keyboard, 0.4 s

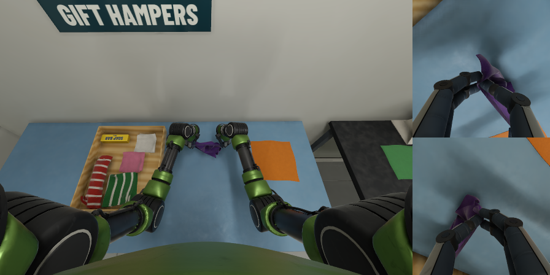R 90 867 456, 0 100 0, 65 0 -76, 0, tips 0 -7 146, 12 5 148, -12 4 147. L -74 868 454, -1 100 0, 60 1 80, 0, tips 0 6 142, 12 -7 144, -12 -8 144. Base. Head 0 60. Camera 989, 0 87 49, 100 0 0

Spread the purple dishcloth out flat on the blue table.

R> a1 r34 s4 L> d1 r35 s3 e1
